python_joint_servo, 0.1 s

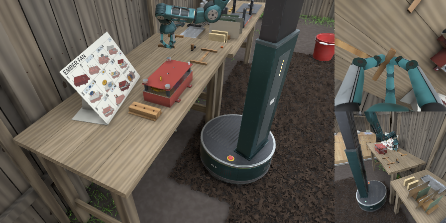R joints -44 24 77 -43 -110 -85, 425 228 920, 1 -4 -100, -45 89 -4, 7, tips 0 -22 152, 6 3 151, -6 4 148. Torso joints 797. Base. Camera -592 1151 1543, 59 -50 -64, -68 -73 -6
arm.servo_j([-0.768, 0.413, 1.350, -0.750, -1.922, -1.489])
arm.gripper.move(0.007)
arm.move_thumb(0.000, -0.022, 0.152)
arm.move_index(0.006, 0.003, 0.151)
arm.move_middle(-0.006, 0.004, 0.148)
torso.move(0.797)
base.move(0.000, 0.000, 0.000)

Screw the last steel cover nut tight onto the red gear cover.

arm.servo_j([-0.714, 0.471, 1.147, -0.722, -1.853, -1.332])
arm.gripper.move(0.000)
arm.move_thumb(0.000, -0.005, 0.145)
arm.move_index(-0.011, -0.006, 0.139)
arm.move_middle(0.002, -0.001, 0.143)
